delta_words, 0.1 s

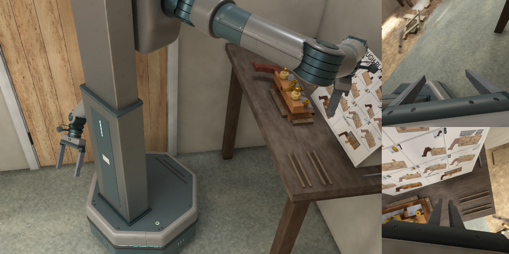R 537 898 1091, 0 100 0, -27 0 -96, 19. L -543 1454 1262, -18 77 -61, -79 26 56, 128. Base. Camera 1845, 2 67 74, 100 -3 0

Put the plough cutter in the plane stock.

R right 27 near 66 ccw 7 L right 0 B500500500
